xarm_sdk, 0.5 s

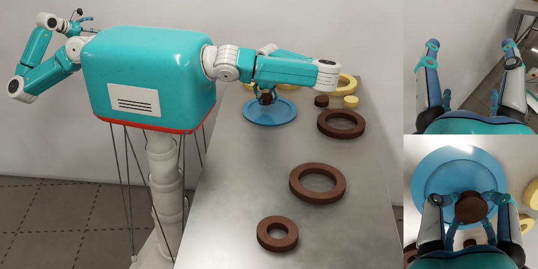R 329 -333 67, 16 8 -98, 94 -30 13, 52, tips 0 -32 123, 32 0 123, 0 33 123, -33 0 123. L 293 449 290, 79 -29 -55, -15 -95 29, 126, tips 0 73 123, 73 0 123, 0 -73 123, -73 0 123. Base. Camera -1165 -705 962, 75 34 -57, 37 -93 -7
right.set_servo_cartesian([328.5, -332.9, 66.6, 172.3, -7.1, 73.1])
right.set_gripper_position(350)
right.move_thumb(0.0, -32.0, 123.4)
right.move_index(32.3, 0.0, 122.8)
right.move_middle(0.0, 33.3, 122.9)
right.move_ring(-33.2, 0.0, 122.9)
left.set_servo_cartesian([292.7, 448.7, 289.9, 152.3, -51.7, 13.7])
left.set_gripper_position(850)
left.move_thumb(0.0, 72.7, 123.1)
left.move_index(72.8, 0.0, 123.1)
left.move_middle(0.0, -72.8, 123.1)
left.move_ring(-72.8, 0.0, 123.1)
base.move(0.0, 0.0, 0.0)

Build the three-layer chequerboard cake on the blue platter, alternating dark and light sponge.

right.set_servo_cartesian([321.1, -352.0, 54.2, 172.6, -7.1, 71.3])
right.set_gripper_position(251)
right.move_thumb(0.0, -20.1, 119.5)
right.move_index(16.7, 0.0, 118.3)
right.move_middle(-3.0, 16.3, 117.9)
right.move_ring(-16.5, 0.0, 118.2)
left.set_servo_cartesian([293.0, 448.9, 289.5, 152.3, -51.7, 13.7])
base.move(-0.1, 0.0, 0.0)
